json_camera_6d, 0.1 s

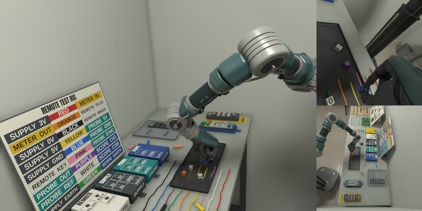R 171 195 930, 8 93 36, 96 -17 23, 1, tips 15 35 124, 17 57 126, 7 44 65, -10 41 57, -22 41 52. Base. Camera 561, -10 -94 -32
{"arm": {"position": [0.171, 0.195, 0.930], "rotation": [-0.278, -0.326, 0.903, 0.957, -0.172, 0.232], "gripper": 0.001, "thumb": [0.015, 0.035, 0.124], "index": [0.017, 0.057, 0.126], "middle": [0.007, 0.044, 0.065], "ring": [-0.010, 0.041, 0.057], "little": [-0.022, 0.041, 0.052]}, "base": [0.000, 0.000, 0.000]}

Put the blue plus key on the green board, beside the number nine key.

{"arm": {"position": [0.202, 0.164, 0.985], "rotation": [-0.395, -0.333, 0.856, 0.916, -0.214, 0.339], "gripper": 0.000, "thumb": [0.016, 0.046, 0.120], "index": [0.018, 0.045, 0.121], "middle": [0.007, 0.044, 0.063], "ring": [-0.010, 0.041, 0.057], "little": [-0.021, 0.042, 0.051]}, "base": [0.000, 0.000, 0.000]}
